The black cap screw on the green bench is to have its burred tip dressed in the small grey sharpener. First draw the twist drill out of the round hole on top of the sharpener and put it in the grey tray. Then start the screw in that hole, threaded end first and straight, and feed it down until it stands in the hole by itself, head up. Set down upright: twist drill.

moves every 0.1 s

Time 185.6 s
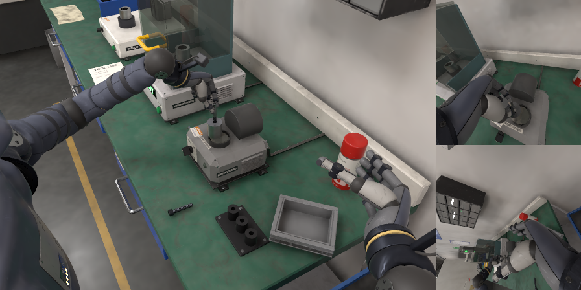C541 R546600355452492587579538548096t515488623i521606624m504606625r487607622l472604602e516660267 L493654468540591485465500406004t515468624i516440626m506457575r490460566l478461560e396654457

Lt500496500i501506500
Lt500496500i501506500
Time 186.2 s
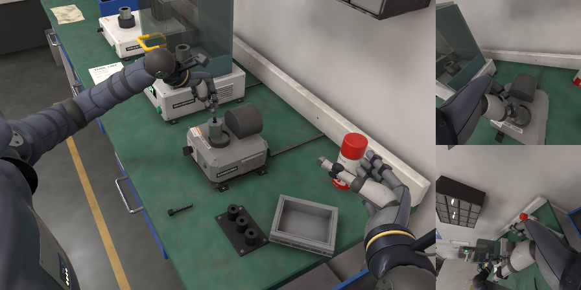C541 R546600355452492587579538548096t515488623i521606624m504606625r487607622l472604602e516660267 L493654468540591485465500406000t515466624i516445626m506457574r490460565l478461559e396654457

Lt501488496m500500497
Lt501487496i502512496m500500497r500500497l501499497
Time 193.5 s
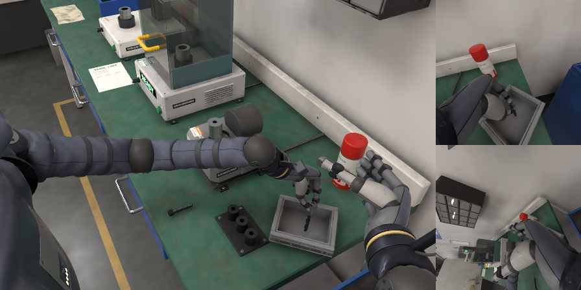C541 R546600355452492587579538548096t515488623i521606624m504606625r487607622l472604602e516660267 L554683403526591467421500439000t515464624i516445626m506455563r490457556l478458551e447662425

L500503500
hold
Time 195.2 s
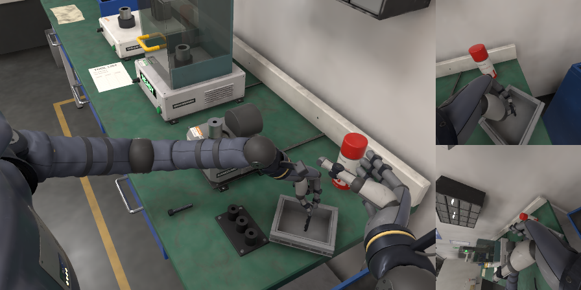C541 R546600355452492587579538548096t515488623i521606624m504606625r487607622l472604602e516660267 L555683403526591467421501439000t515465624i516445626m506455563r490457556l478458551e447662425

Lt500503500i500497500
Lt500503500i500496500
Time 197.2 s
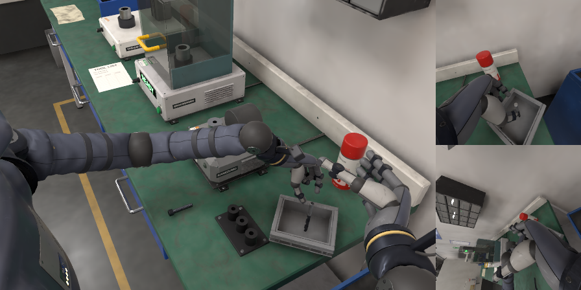C541 R546600355452492587579538548096t515488623i521606624m504606625r487607622l472604602e516660267 L552675405526591467420501440020t515478624i516429625m507456574r490460566l479461559e446660429

L472503505503515499500
L470504505504517499500
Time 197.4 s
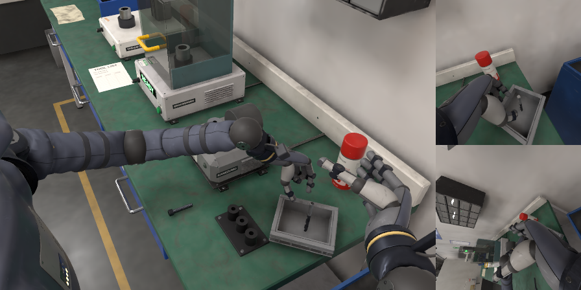C541 R546600355452491587579538548096t515488623i521606624m504606625r487607622l472604602e516660267 L545675407522592467413503451020t515478624i516429625m507456574r490460566l479461559e440661433

L470504504504518498500
L470504504504517498500
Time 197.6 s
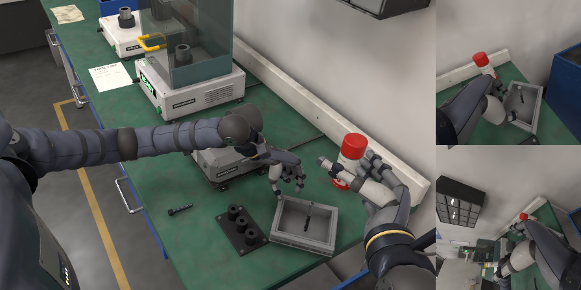C541 R546600355452492587579538548096t515488623i521606624m504606625r487607622l472604602e516660267 L538676407519592467407506463020t515478624i516429625m507456574r490460566l479461559e434663438

L470504504504517497500
L470505504504517497500
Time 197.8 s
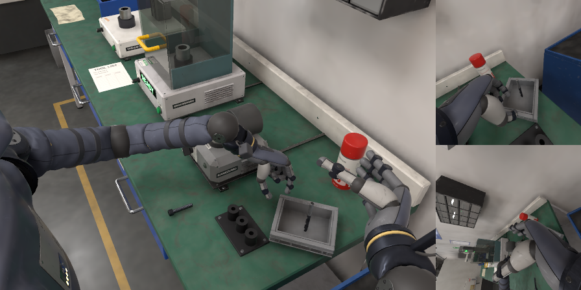C541 R546600355452492587579538548096t515488623i521606624m504606625r487607622l472604602e516660267 L532677408517593468404509475020t515478624i516429625m507456574r490460566l479461559e428664441

L469505504504516497500
L469504504504516496500e470497517
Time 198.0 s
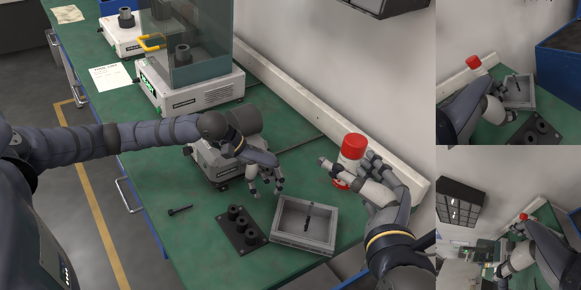C541 R546600355452492587579538548096t515488623i521606624m504606625r487607622l472604602e516660267 L525678409516594469402512488020t515478624i516429625m507456574r490460566l479461559e421664445

L469504504505516496500
L468505504506516496500
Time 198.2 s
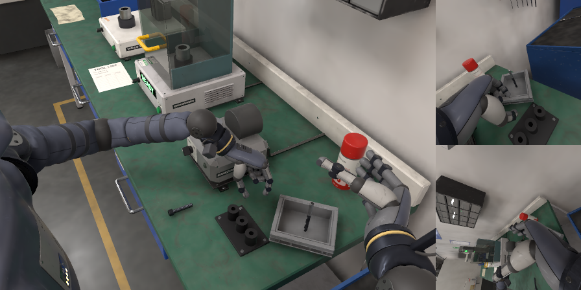C541 R546600355452492587579538548096t515488623i521606624m504606625r487607622l472604602e516660267 L518679410515595471401516500020t515478624i516429625m507456574r490460566l479461559e414663448

L468505504506516495500
L468504504506515495500
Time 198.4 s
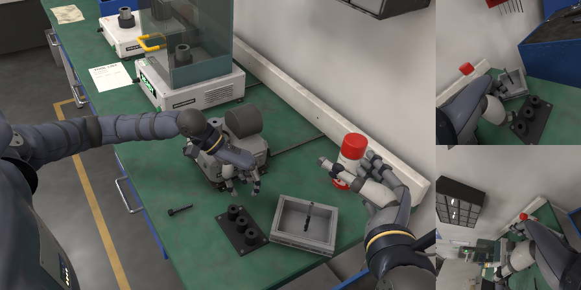C541 R546600355452492587579538548096t515488623i521606624m504606625r487607622l472604602e516660267 L512680411515595474402518510020t515478624i516429625m507456574r490460566l479461559e407663451

L468504503507515494500
L467505503508514494500
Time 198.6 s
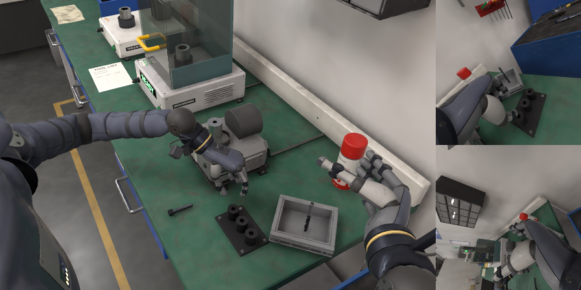C541 R546600355452492587579538548096t515488623i521606624m504606625r487607622l472604602e516660267 L504681412517596478406523525020t515478624i516429625m507456574r490460566l479461559e400661453

L467505504509514494500
L468505504509514494500
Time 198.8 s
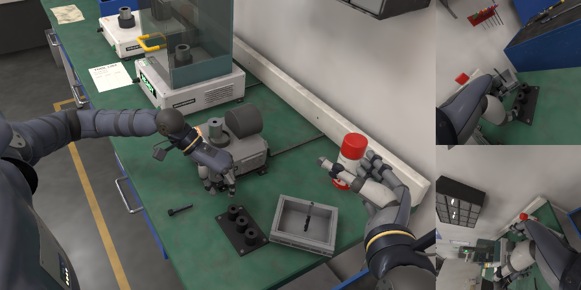C541 R546600355452492587579538548096t515488623i521606624m504606625r487607622l472604602e516660267 L496682412520596483410525537020t515478624i516429625m507456574r490460566l479461559e392659455

L468505503509513494500
L467505503510512494500
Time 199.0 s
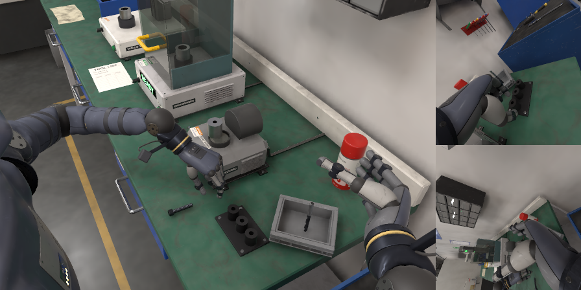C541 R546600355452492587579538548096t515488623i521606624m504606625r487607622l472604602e516660267 L489683413523597488416526547020t515478624i516429625m507456574r490460566l479461559e385656456

L467504503511512494500
L468504503512511494500
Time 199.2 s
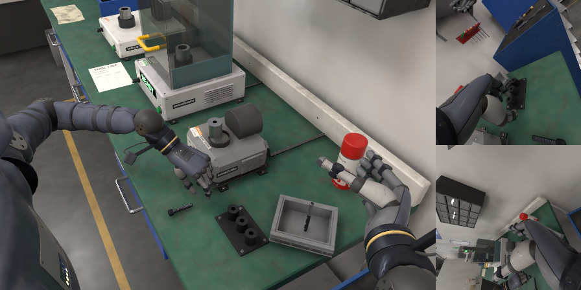C541 R546600355452492587579538548096t515488623i521606624m504606625r487607622l472604602e516660267 L482684414527596494422525557020t515478624i516429625m507456574r490460566l479461559e377652457

L468505503512511495500
L469506503512511495500
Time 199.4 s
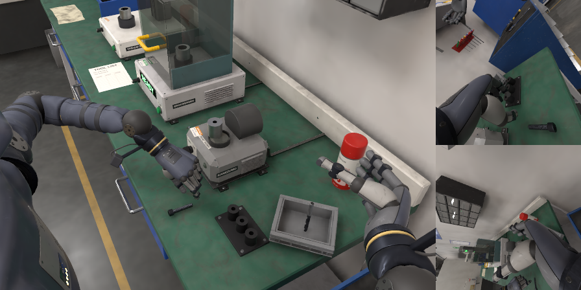C541 R546600355452492587579538548096t515488623i521606624m504606625r487607622l472604602e516660267 L475685415531595501428523565020t515478624i516429625m507456574r490460566l479461559e370647457

L473505502512511495500
L478504501513510495500
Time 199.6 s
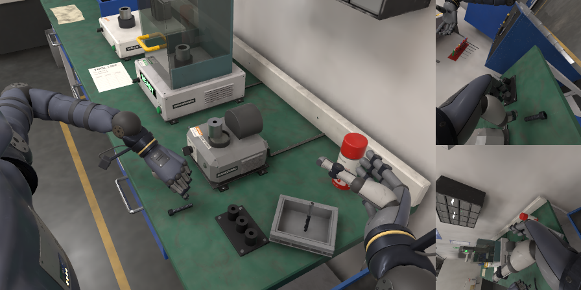C541 R546600355452492587579538548096t515488623i521606624m504606625r487607622l472604602e516660267 L469686416535593507434519573020t515478624i516429625m507456574r490460566l479461559e364640457

L481508501513509495500
L483516501514510496500
